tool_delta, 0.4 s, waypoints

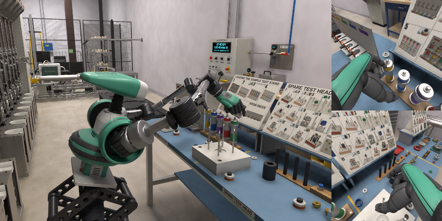R 348 326 1234, 34 86 38, 75 0 -67, 51, tips 15 1 125, 15 92 125, 6 43 74, -10 40 66, -21 39 59. L 262 391 1616, 50 86 -8, -11 -2 -99, 48, tips 15 -3 124, 15 -89 125, 6 -44 74, -10 -40 66, -21 -39 60. Base. Camera 1407, 0 25 97, 100 0 0

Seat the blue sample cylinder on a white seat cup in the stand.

R500500501500500500501i500501500m500500499r500500500l500500499 L527492553500500500493t500496500i500504500m500500499r500500500l500500500 B500500500
